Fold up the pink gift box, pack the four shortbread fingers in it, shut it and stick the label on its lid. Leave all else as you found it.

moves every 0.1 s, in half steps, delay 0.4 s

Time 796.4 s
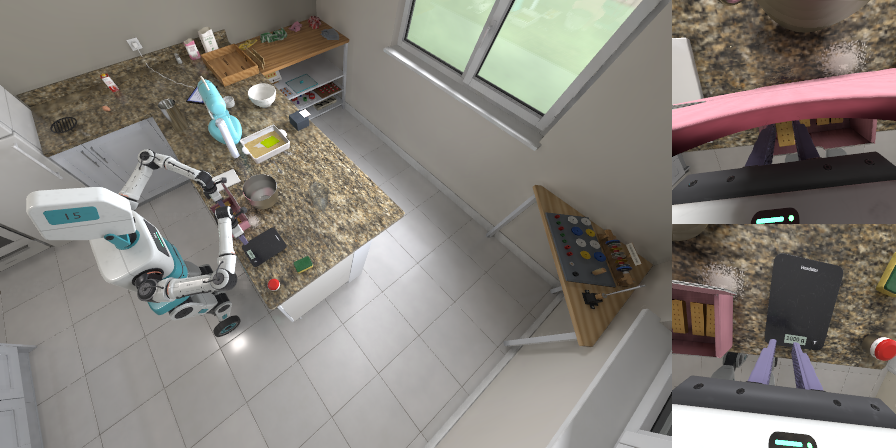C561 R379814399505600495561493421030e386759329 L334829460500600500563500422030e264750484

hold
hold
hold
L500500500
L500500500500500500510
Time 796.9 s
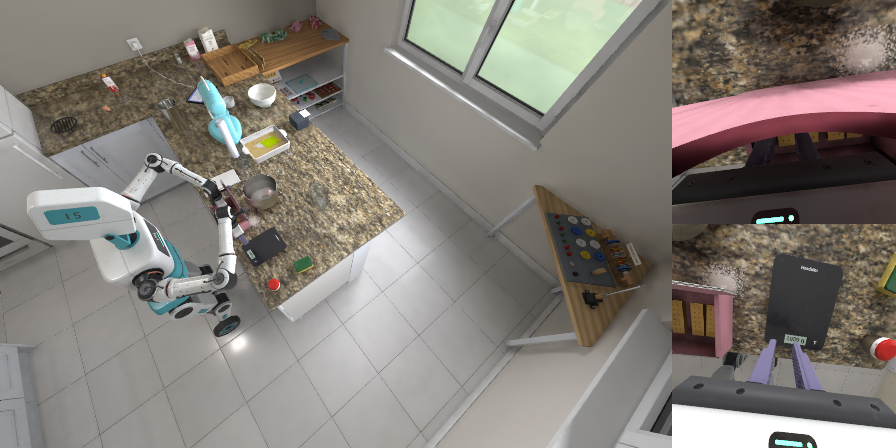C561 R379814399505600495561493421030e386759329 L334842460500600500562500422030e265755485

hold
hold
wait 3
L500494500
L500462500
L500422500
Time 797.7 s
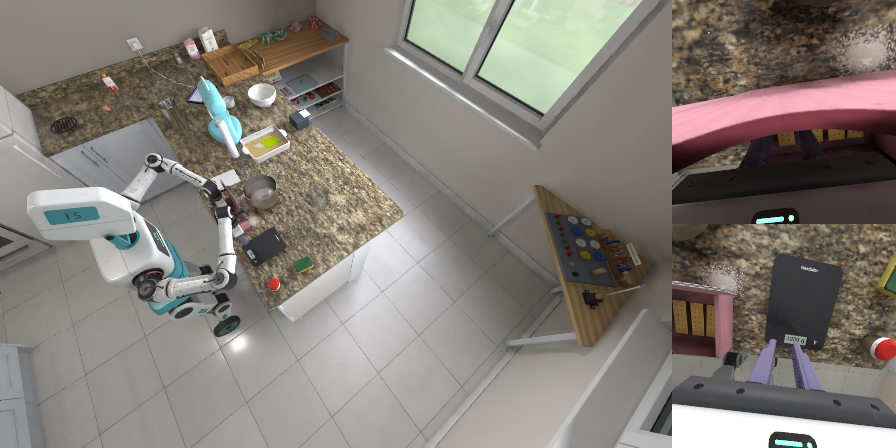C561 R379814399505600495561493421030e386759329 L334841460500600500562500422040e265755485

L500390500
R495500506 L491378504e478446491
R473500540 L459394524e447454502
R449500575 L424422544e413476517
R435500593 L395452561e390496523
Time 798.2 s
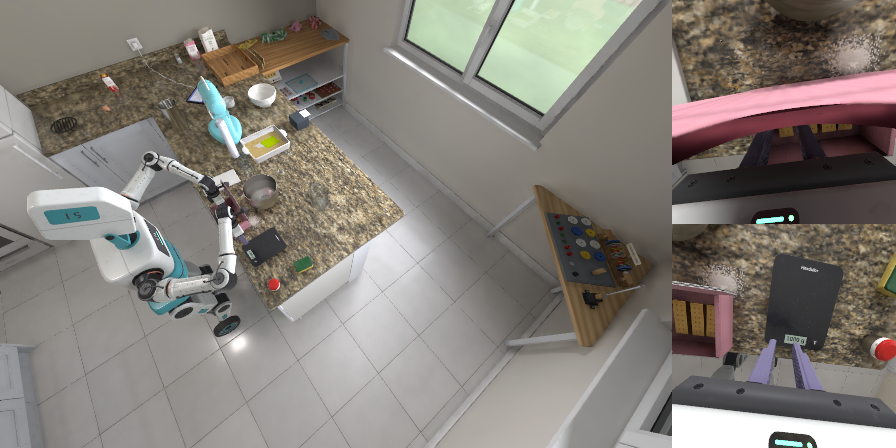C561 R379814399505600495561493421030e386759329 L334826460500600500563500422040e263749484

R435502593500498500500 L394470563e387508519
R442514583 L432486537
R451526570
R472520542
hold
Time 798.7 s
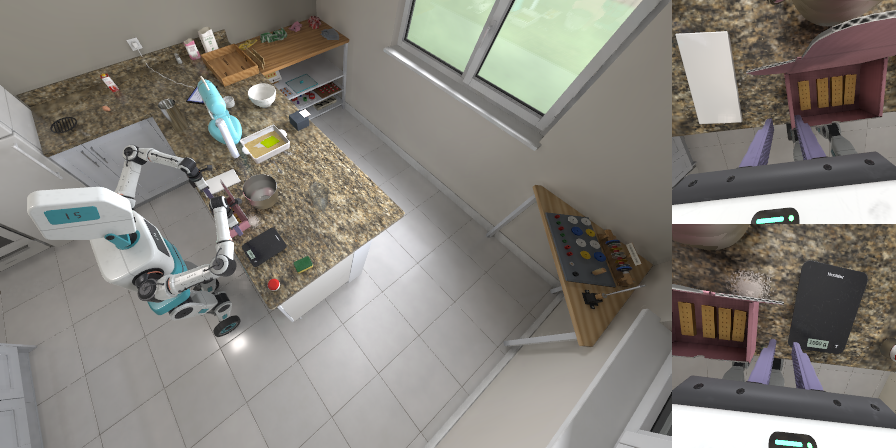C561 R366814417504600494562493422030e381758349 L313807472501600500563499422040e239744488

R500500500
hold
hold
hold
hold
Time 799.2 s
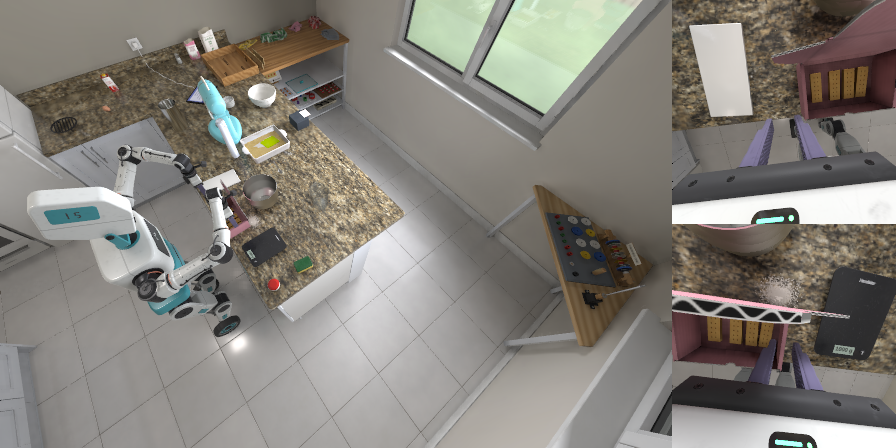C561 R359818427504600494562493422030e376759359 L310806473500600500562500422040e237744488

R503498499
hold
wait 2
R500530500
R503558499
R501564498
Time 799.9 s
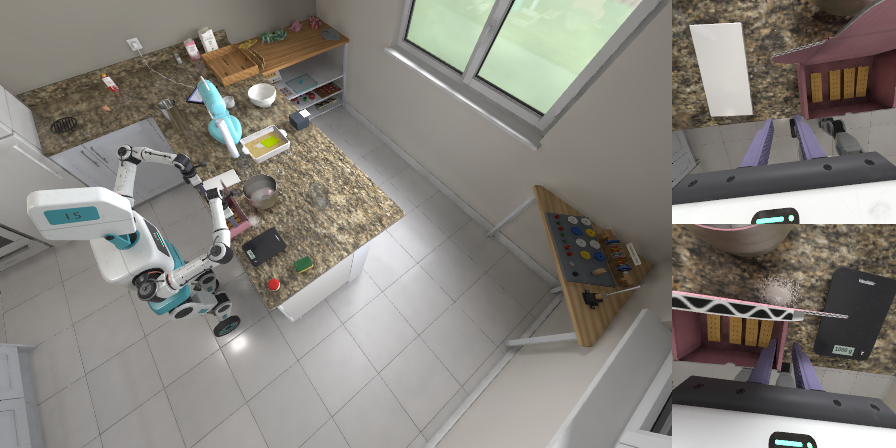C561 R360818427504600495562493422030e377759358 L310807473500600500563500422040e237744488

R500554500500502500500
R500552500
R499548502500500500500
R500530500
hold
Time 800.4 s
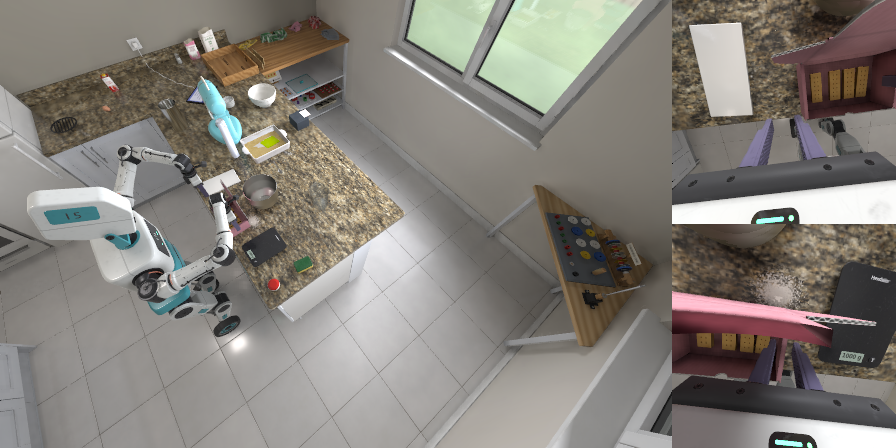C561 R360830426504600494562493422030e378765358 L310807473500600500562500422040e237744488

hold
hold
hold
R500500500500500500478
hold
hold
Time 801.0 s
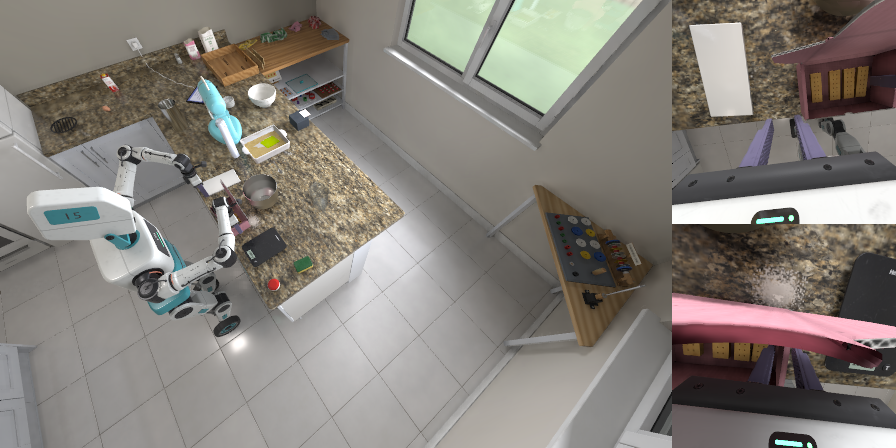C561 R360837427504600494562493422030e378769358 L310807473500600500562500422040e237744488

hold
hold
hold
hold
hold
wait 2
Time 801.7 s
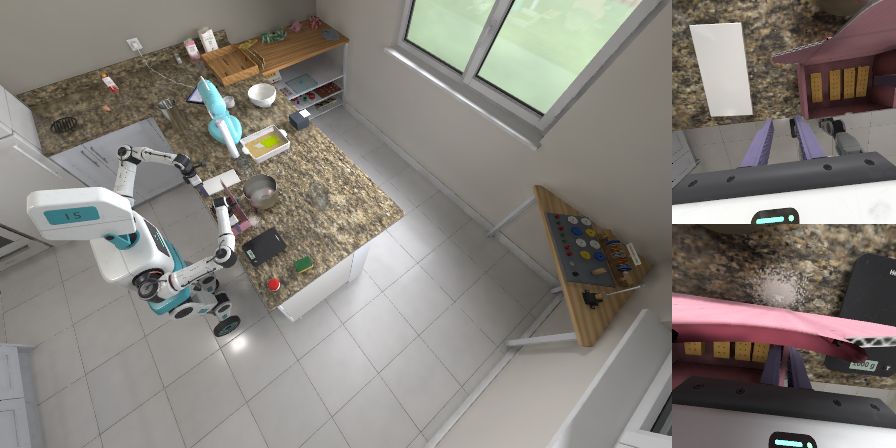C561 R360836427504600495562494422010e378769358 L310806473500600500562500422040e237744488

R497450496 L489468539509500487490
R493400492498500499500 L481436578520500474500
R491376491 L491416585525502468500
R499380484500500500500e495432488 L518412572528502467500
R519390467e499422466 L558416545527500469500
R534400450e504420444 L587422519524500470500
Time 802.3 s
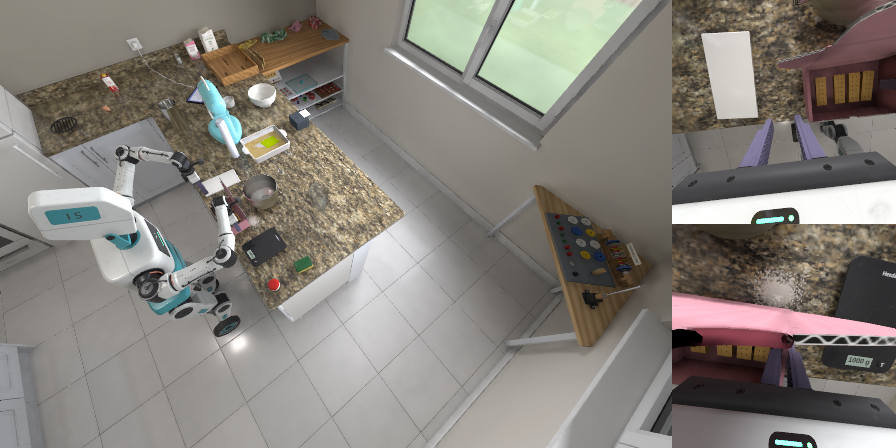C561 R359826426504600495562494422009e378764357 L308800481509599507563500422040e229745488

R545410438e504426430 L602428502523500471500
R550418431e500432424 L605432497522500473500
R553420430e497438422 L606432495520500474500
R554418429e490442426 L597436495519500476500
R554420429e483446431 L560460497513500484500
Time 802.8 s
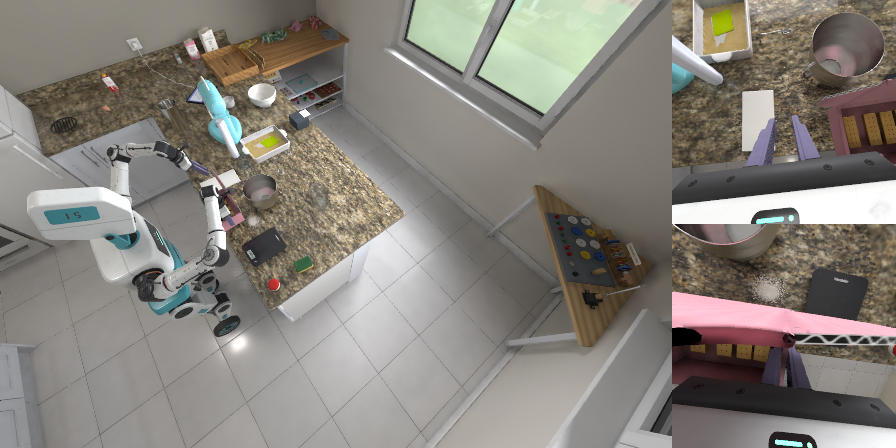C561 R365797416504600495562494422009e378743346 L324778492537588529562500421030e229740486

R549426435e477448439
R529452461e480464463
hold
R502500501
hold
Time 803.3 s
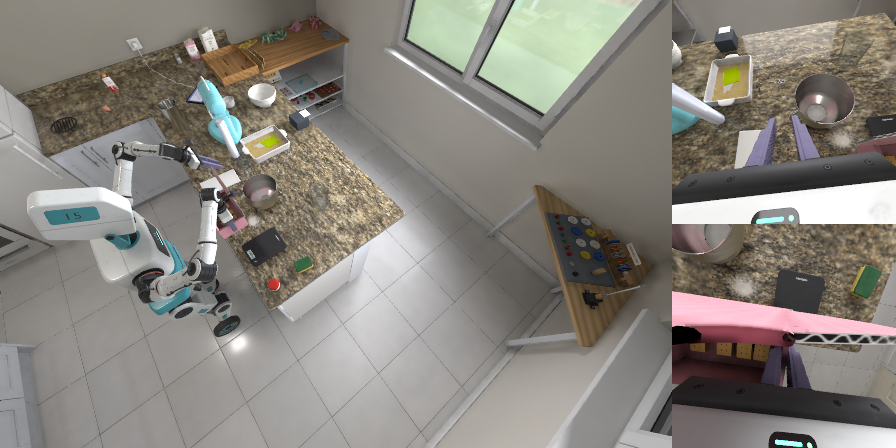C561 R380776396503600495562494422009e375728327 L344765491550577540562501421030e240734483

L500500500
B500500497
R500498500502500501500 B500500492
R500500500 B499500487
B498500481
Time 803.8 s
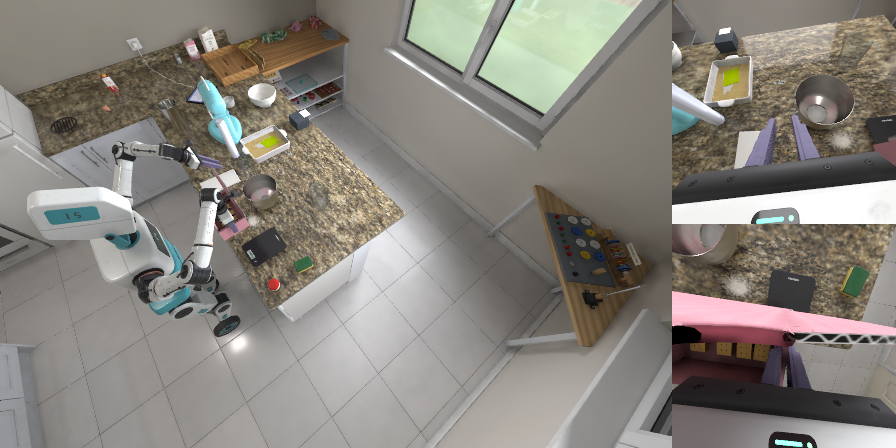C561 R381774395504600495562494422009e373726326 L344765491550577540562500421030e240734483

B498500475
L501500498 B498500470
R501498498 B498500465
B498500460
B498500455
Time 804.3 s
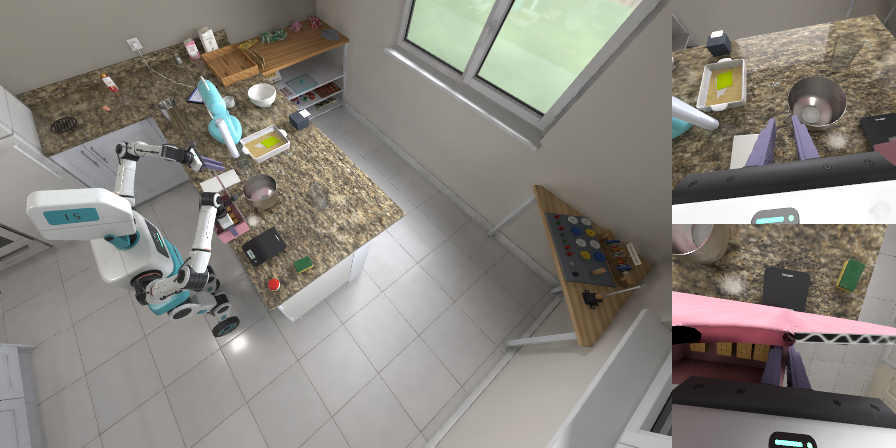C561 R382774387503600495557494418009e371726319 L351765486553577537557500418030e247734484

L501498498 B497500450
B496500446
B496500441
B496501437
L500500500500502500500 B496501434
